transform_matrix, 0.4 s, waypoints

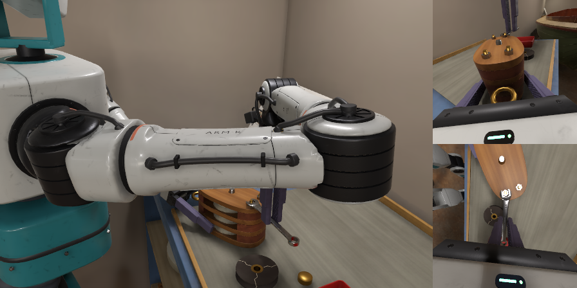R 425 -230 133, 0 -1 -100, 95 -30 1, 14. L 435 -58 34, 21 -93 -31, -98 -22 -1, 98. Base. Camera -59 -652 552, 58 72 -38, 79 -62 1
right matrix: 0.298 0.954 0.004 0.425 0.954 -0.298 -0.013 -0.230 -0.012 0.007 -1.000 0.133; gripper: 0.014
left matrix: 0.064 -0.975 0.212 0.435 -0.306 -0.221 -0.926 -0.058 0.950 -0.006 -0.313 0.034; gripper: 0.098
base: 0.000 0.000 0.000

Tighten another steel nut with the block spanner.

right matrix: 0.184 0.983 0.001 0.435 0.983 -0.184 -0.001 -0.229 -0.001 0.001 -1.000 0.132; gripper: 0.000
left matrix: 0.082 -0.964 0.252 0.438 -0.298 -0.265 -0.917 -0.059 0.951 0.000 -0.309 0.034; gripper: 0.088
